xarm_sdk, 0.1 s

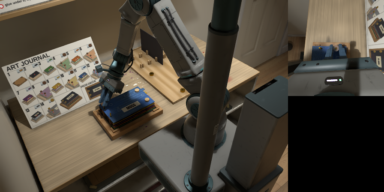R 450 217 112, -7 59 -80, 99 11 -1, 18. Base. Camera -355 493 863, 64 -39 -66, -56 -83 -5
arm.set_servo_cartesian([450.3, 216.8, 112.5, -179.3, -36.5, 95.7])
arm.set_gripper_position(137)
base.move(0.0, 0.0, 0.0)

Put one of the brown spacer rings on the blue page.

arm.set_servo_cartesian([450.3, 217.0, 105.4, -179.3, -36.5, 95.7])
arm.set_gripper_position(0)
